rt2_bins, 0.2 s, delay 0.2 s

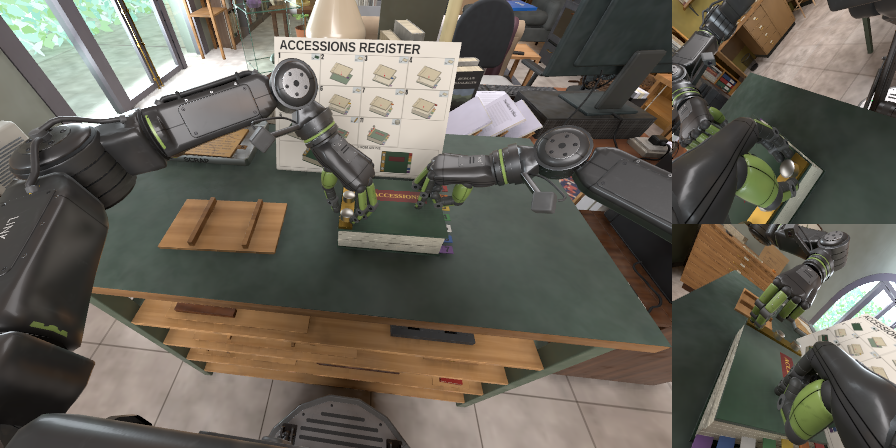R 496 -116 68, 7 35 -93, 19 91 36, 0, tips 21 44 80, 17 51 125, 6 44 75, -10 40 66, -20 34 61. L 446 32 84, 0 0 -100, 38 92 0, 26, tips 14 -28 124, 24 -67 125, 7 -71 126, -10 -43 56, -22 -42 51. Base. Head 7 49. Camera 99 8 444, 65 8 -75, 12 -99 0

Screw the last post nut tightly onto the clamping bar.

0 128 128 128 128 128 128 255 128 128 128 128 128 128 128 128 128 128 128 128 128 128 128 128 127 127 127 128 194 182 129 129 128 128 128 128 127 129 128 128 128 129 129 130 129 128 128 128 128 128
